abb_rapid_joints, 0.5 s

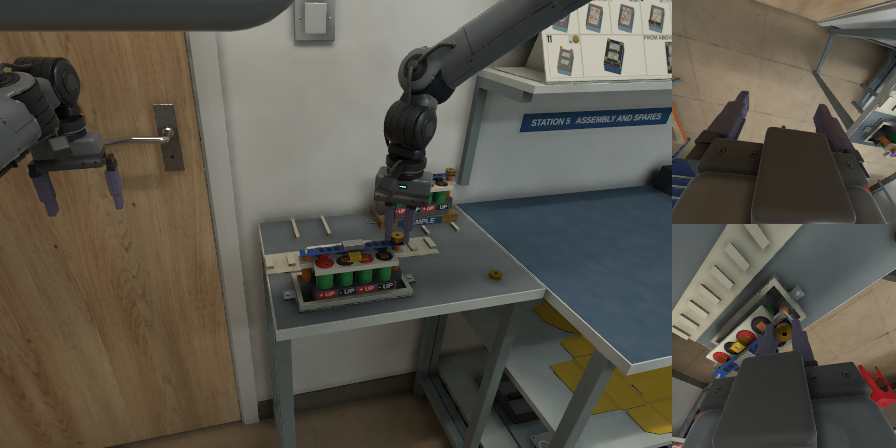R joints 41 78 -87 115 -51 -26 151, 264 -395 116, 0 0 -100, -55 -84 0, 23. L joints 1 -2 -13 106 -5 -107 18, 418 146 174, 0 0 -100, 0 -100 0, 94. Torso joints 583. Base. Camera -325 -77 507, 83 -27 -49, -30 -95 2
T_ROB_R: MoveAbsJ [41.5,77.8,-87.3,114.9,-50.8,-25.9,150.7], vmax, fine, tool0;
T_ROB_R: g_MoveTo 23.3;
T_ROB_L: MoveAbsJ [0.6,-1.6,-12.9,106.0,-4.8,-107.0,17.5], vmax, fine, tool0;
T_ROB_L: g_MoveTo 94.0;
Set_torso [582.5];
Set_base [0.0,0.0,0.0];

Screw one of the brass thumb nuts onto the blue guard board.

T_ROB_R: MoveAbsJ [41.4,77.8,-87.3,114.7,-50.7,-25.9,150.9], vmax, fine, tool0;
T_ROB_R: g_MoveTo 38.3;
Set_base [-0.2,-0.2,0.0];
